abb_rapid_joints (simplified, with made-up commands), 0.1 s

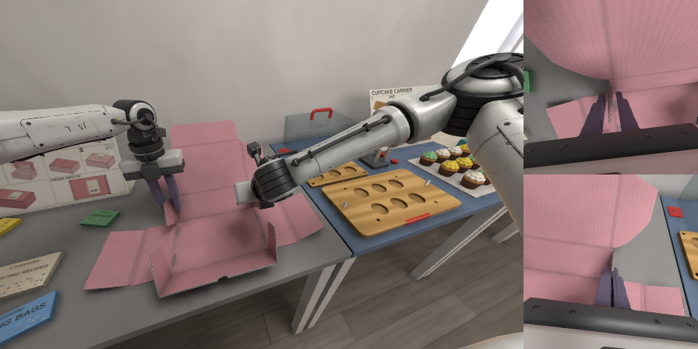R joints 114 30 -122 119 54 -66 103, 543 -121 60, 67 -2 -75, -2 -100 0, 2. L joints 106 14 -113 59 -64 85 -141, 566 121 61, -8 0 -100, -2 -100 0, 24. Torso joints 295. Base. Camera 153 -26 439, 77 -24 -60, -29 -96 0
T_ROB_R: MoveAbsJ [113.9,29.9,-121.8,118.8,53.8,-65.7,102.8], v10, fine, tool0;
T_ROB_R: g_MoveTo 2.1;
T_ROB_L: MoveAbsJ [105.7,14.1,-113.5,59.1,-63.9,85.1,-141.5], v10, fine, tool0;
T_ROB_L: g_MoveTo 24.0;
Set_torso [295.1];
Set_base [0.0,0.0,0.0];

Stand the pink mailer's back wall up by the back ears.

T_ROB_R: MoveAbsJ [113.7,29.8,-122.0,118.9,53.6,-65.8,103.0], v30, fine, tool0;
T_ROB_R: g_MoveTo 0.0;
T_ROB_L: MoveAbsJ [105.8,14.2,-113.5,59.1,-63.9,85.1,-141.5], v10, fine, tool0;
T_ROB_L: g_MoveTo 2.4;
Set_base [-0.1,0.0,0.0];
